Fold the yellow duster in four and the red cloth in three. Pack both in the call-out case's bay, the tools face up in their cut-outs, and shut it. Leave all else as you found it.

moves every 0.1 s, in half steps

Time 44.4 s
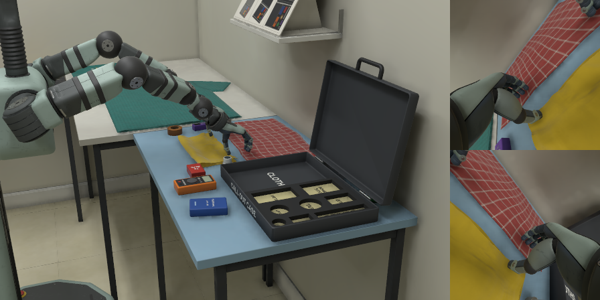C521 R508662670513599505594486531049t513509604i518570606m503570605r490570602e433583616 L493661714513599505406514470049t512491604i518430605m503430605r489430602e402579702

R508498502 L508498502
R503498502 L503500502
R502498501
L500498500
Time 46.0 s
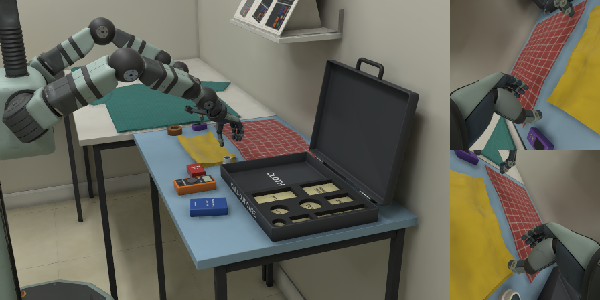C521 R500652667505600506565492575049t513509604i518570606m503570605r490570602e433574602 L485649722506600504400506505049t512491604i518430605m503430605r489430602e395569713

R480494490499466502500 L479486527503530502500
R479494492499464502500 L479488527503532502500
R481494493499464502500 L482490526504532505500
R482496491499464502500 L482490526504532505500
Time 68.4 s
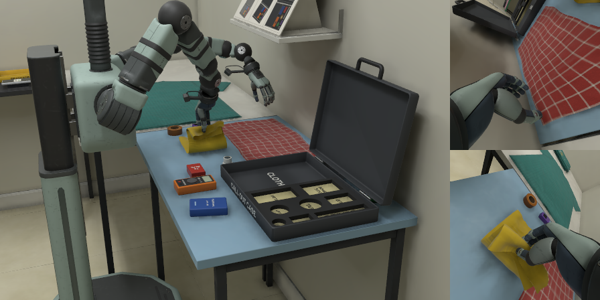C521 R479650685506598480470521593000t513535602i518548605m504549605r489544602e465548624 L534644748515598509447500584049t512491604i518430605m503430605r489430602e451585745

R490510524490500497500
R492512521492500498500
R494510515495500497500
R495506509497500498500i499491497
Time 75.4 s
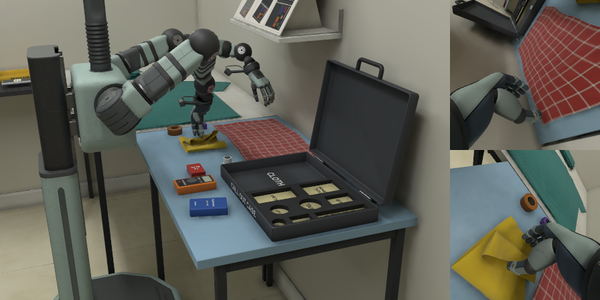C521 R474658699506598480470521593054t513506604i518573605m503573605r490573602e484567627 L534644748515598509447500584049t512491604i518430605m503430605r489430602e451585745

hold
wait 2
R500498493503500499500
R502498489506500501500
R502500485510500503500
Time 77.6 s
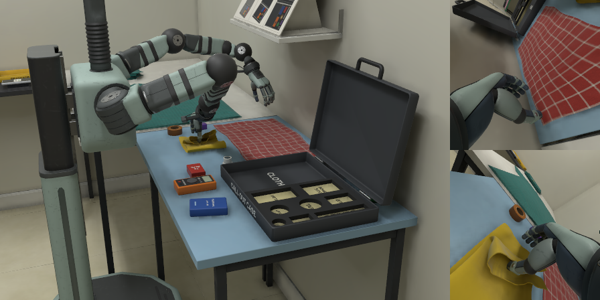C521 R472660703493598519470480593054t513506604i518573605m503573605r490573602e495582611 L534644748515598509447500584049t512491604i518430605m503430605r489430602e451585745

R495498513506500501500
R496498511504500500500
R495498509504500500500
R496498507
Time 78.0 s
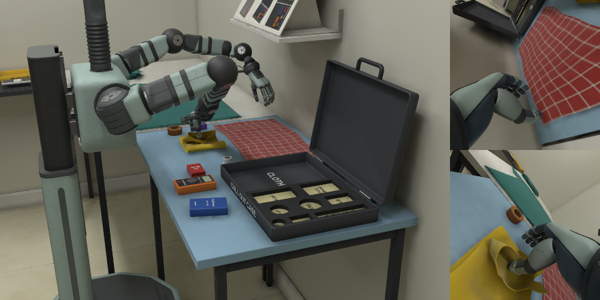C521 R471660706493597522470477593054t513506604i518573605m503573605r490573602e496583613 L534644748515598509447500584049t512491604i518430605m503430605r489430602e451585745

R497498505502500501500
hold
hold
hold
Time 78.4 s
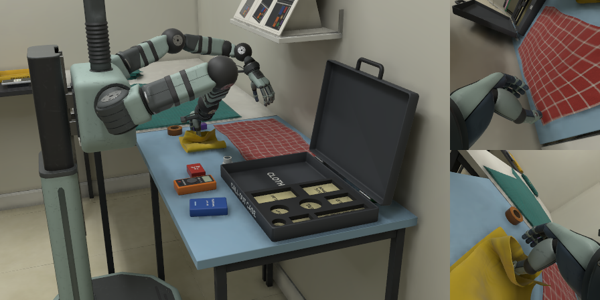C521 R471660707492597523470476592054t513506604i518573605m503573605r490573602e496584613 L534644748515598509447500584049t512491604i518430605m503430605r489430602e451585745

hold
hold
hold
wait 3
R497500501
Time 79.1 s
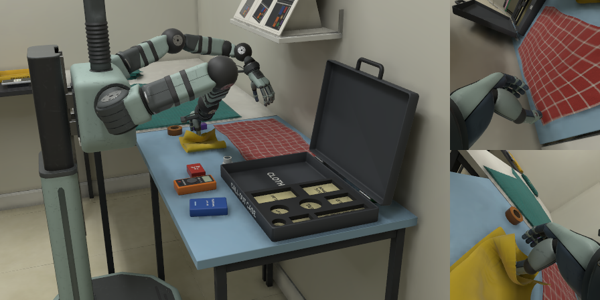C521 R471660707492597523470476592054t513506604i518573605m503573605r490573602e496584613 L534644748515598509447500584049t512491604i518430605m503430605r489430602e451585745

R495500504503500499500
R494498510504500500500
R495498513503500502500
R495498513503500502500
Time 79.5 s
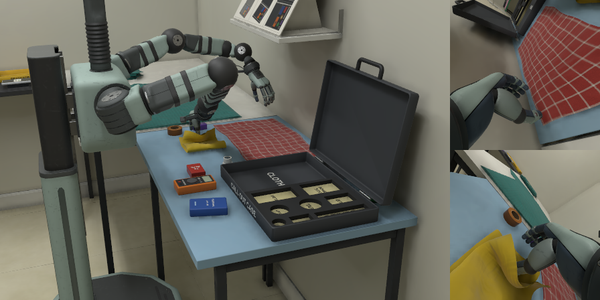C521 R470660710492597525471474592054t513506604i518573605m503573605r490573602e496585615 L534644748515598509447500584049t512491604i518430605m503430605r489430602e451585745

R492498514504500500500
R492498514504500500500
R495496513506500501500
R497496512506500501500
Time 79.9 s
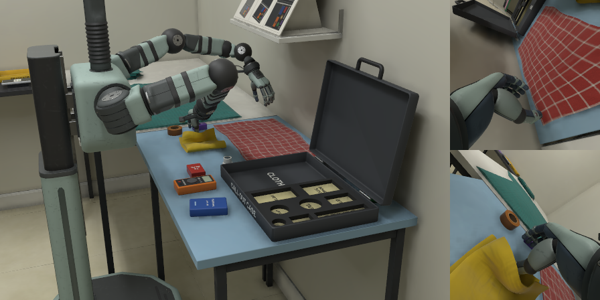C521 R469660713491595528471470591054t513506604i518573605m503573605r490573602e496586617 L534644748515598509447500584049t512491604i518430605m503430605r489430602e451585745

R495498513506500501500
R493498512506500501500
R493498512505500503500
R495494513e501514510
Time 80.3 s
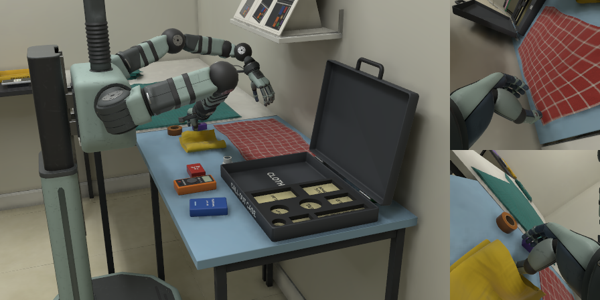C521 R468660717489594532471466590054t513506604i518573605m503573605r490573602e496588618 L534644748515598509447500584049t512491604i518430605m503430605r489430602e451585745

R495492513
R494488510
R496486507498500499500
R497486505497500498500
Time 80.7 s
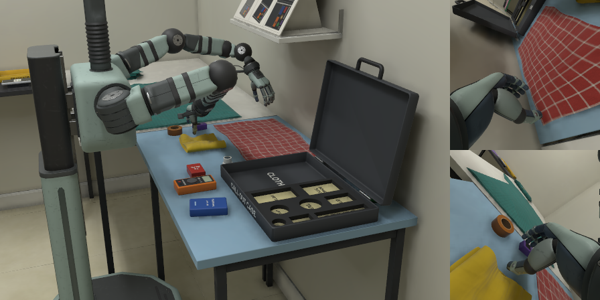C521 R467657719489594531471467590054t513506604i518573605m503573605r490573602e495588620 L534644748515598509447500584049t512491604i518430605m503430605r489430602e451585745

R497486505497500498500
R499488502
R498492499498500499500
hold
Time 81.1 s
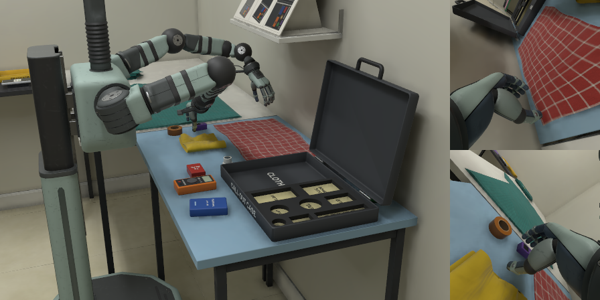C521 R467655720490595529471469591054t513506604i518573605m503573605r490573602e494585622 L534644748515598509447500584049t512491604i518430605m503430605r489430602e451585745

hold
hold
R507496504498502496500t500501500i500498500m500498500r500499500 L498502496t500501500i500499500m500498500r500499500
R516492512494504494500 L499506497
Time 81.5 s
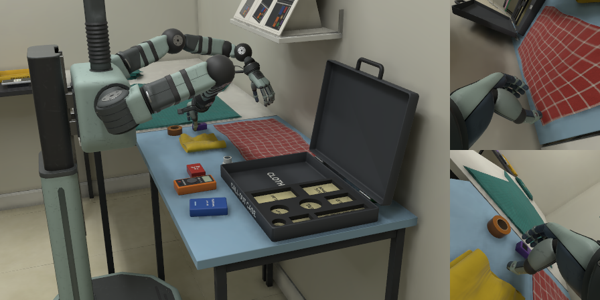C521 R468655721492596528471471591053t513507604i518572605m503572605r490573602e494585622 L534645748515598509447500584050t512492604i518430605m503430605r489429602e451585745

R526490518491506492500 L501512498
R535490523489508491500 L503516499499500502500
R538492525488510488500 L503516499
R538496525488510488500 L501516498
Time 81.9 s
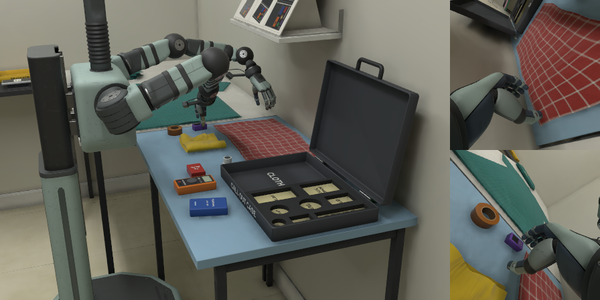C521 R476654726501598520475481595052t513507604i518571605m503571605r490572602e490580628 L535649749514599509447500585051t512492604i518429605m503429605r489429602e452589745

R540496526490508489500 L501516498500500500500
R540498526490508489500 L502518497
R538502525490508489500 L504520498499500502500
R538506525489508491500 L504518498
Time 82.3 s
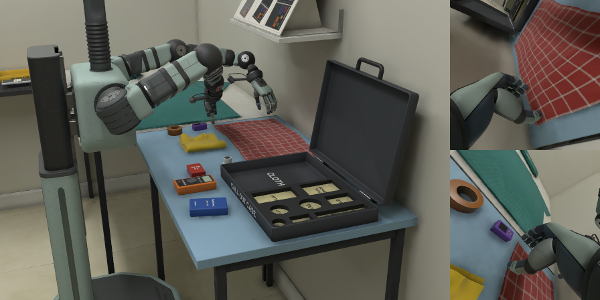C521 R485654732509599511480491598052t513507604i518571605m503571605r490572602e485579637 L537653749513599508447500585051t512492604i518429605m503429605r489429602e454594745

R538510525491508492500 L501516498
R536512526493508491500 L501516498500500500500
R532514521493506491500 L501514498499500502500
R526514515494504494500 L499512497
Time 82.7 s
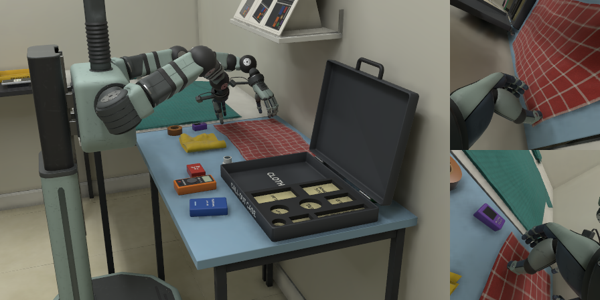C521 R493657738515599505484498599052t513507604i518571605m503571605r490572602e481582645 L538657749512599507447500585051t512492604i518429605m503429605r489429602e455600745

R519512511496504495500 L498508496
R512506507 L497504493
R505502503499502497500 L496500495
hold
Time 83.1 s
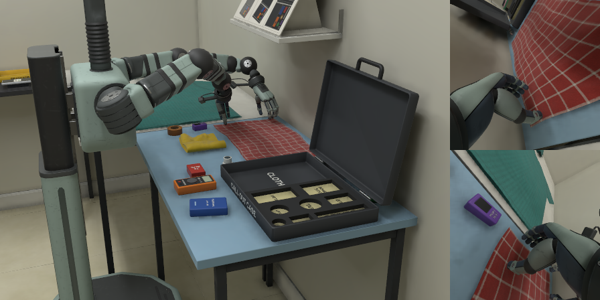C521 R496659740517598503486500599052t513507604i518571605m503571605r490572602e479585649 L538658749512599507447500585051t512492604i518429605m503429605r489429602e455602744

R499500497500500500500
L496498495
R498498496
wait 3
R499498497
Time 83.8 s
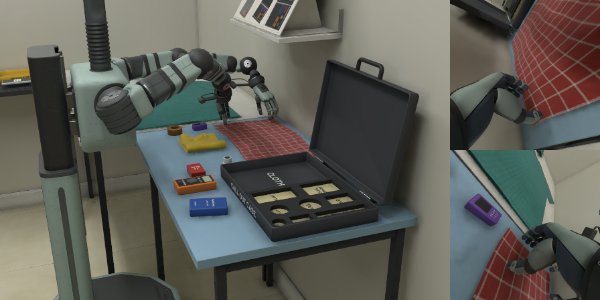C521 R496659740517599503486500599052t513507604i518571605m503571605r490572602e479585649 L538658749512599507447500585051t512492604i518429605m503429605r489429602e455602744

L496496495
hold
hold
hold
R499502497 L496502495
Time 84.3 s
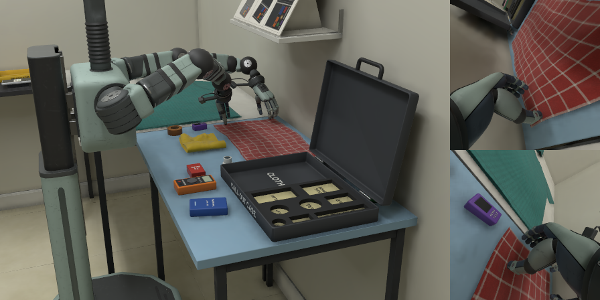C521 R496659740517599503486500599052t513507604i518571605m503571605r490572602e479585649 L538658749512599507447500585051t512492604i518429605m503429605r489429602e455602744

R499506497 L496504495
R498508499 L496508495
R498510499 L496512495
R497512498 L496514495
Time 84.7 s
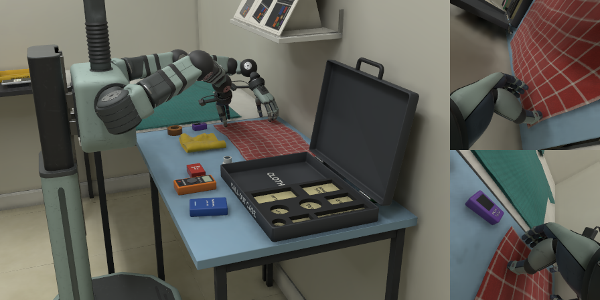C521 R496661740517599503486500599052t513507604i518571605m503571605r490572602e479587650 L538661749512599507447500585051t512492604i518429605m503429605r489429602e455604744

R497512498 L496512495
R498512499 L495510497
R498510499 L495510497
R498506499 L495506497
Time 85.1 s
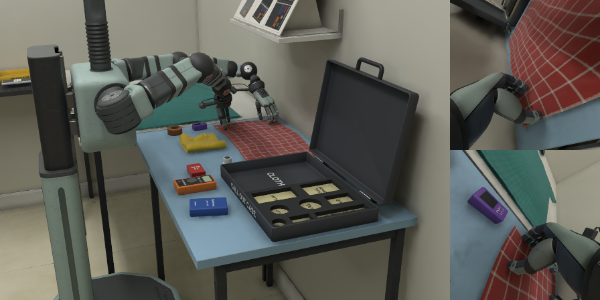C521 R496664740517599503486500599052t513507604i518571605m503571605r490572602e479588650 L538664749512599507447500585051t512492604i518429605m503429605r489429602e455606744

R498504499 L496504495
hold
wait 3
R498504496i500501500 L495502497
L495504497i500499500
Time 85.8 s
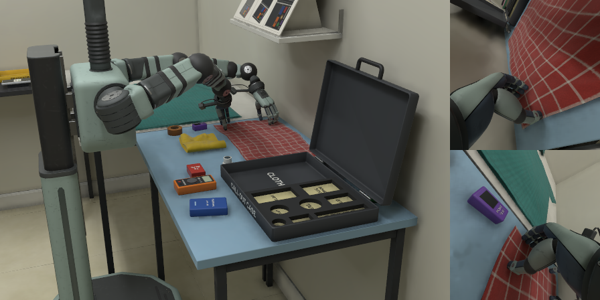C521 R496664741517598503486499599051t513507604i517571605m503571605r490572602e479589650 L538664749512599507447501585051t512492604i517429605m503429605r489429602e456606744

hold
R499504497i501501501
hold
Ri501502501
Rt500502500i500499500m500498500r500499500 Lt501498500i501501500m500502500r500502500
Rt500506500i500495500m500495500r500495500 Lt501494500i500505500m500505500r500505500
Rt500509500i500492499m500492500r500492500 Lt500491500i500508500m500508500r500508500
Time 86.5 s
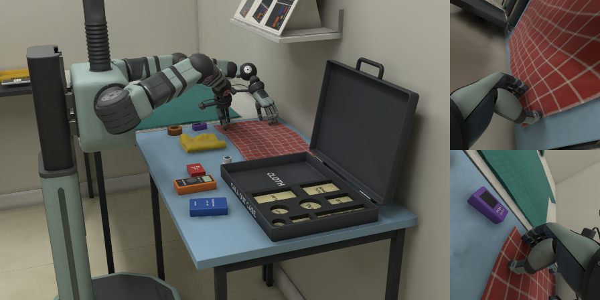C521 R496664741517598504486499599048t513509604i517570606m503569605r490571602e479589650 L538664749513599507447501585048t512491604i517429605m503431605r489431602e456607744

Rt500511500i500489500m500490500r500490500 L496504495t500489500i500512500m500510500r500510500
R499506495t500510500i500489500r500490500 Lt500490500i500512500m500510500r500505500
Rt500503500i500498500m500499500r500495500 Lt500496500i500502500m500501500r500504500
Rt500507499i500495499m500497499r500495500 Lt500492498i500504499m500502499r500505500
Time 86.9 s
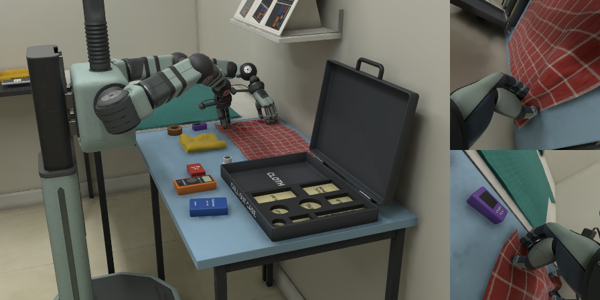C521 R496664741517598504486498599029t513520604i517561606m504560605r490559602e479589650 L538664749512599507447501585029t513482605i517440605m503441605r489439602e456606744

Rt500509498i501494499m500496499r500496500 Lt500489498i500505499m500503499r500506500
hold
Ri501495499m500497500r500497500
R499506495t500504499i500495499m500497500r500497500 Lt500496499i500504499m500502500r500503500
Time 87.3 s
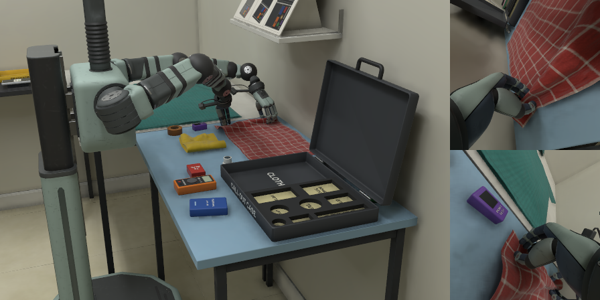C521 R496664741517598504486499599016t513528603i518556605m504557604r490555602e479589650 L538664749512599507447501585015t513472603i517444605m503444604r489445602e456607744

Lm500502500
Rr500498500 Li500503500m500502500r500503500
Ri500498500m500498500r500498500 Lm500502500
Rt500499501i500499501m500499500r500498500 L497504498
